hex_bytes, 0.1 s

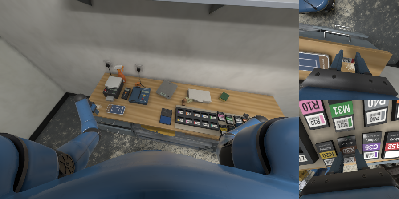R 690 825 220, 0 100 0, 99 0 -16, 37. L -491 817 386, 0 100 0, -98 0 19, 37. Base. Camera 869, 0 84 54, 100 0 0

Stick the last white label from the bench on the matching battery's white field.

8057FD812800800800A72800800800800800800A80800800800
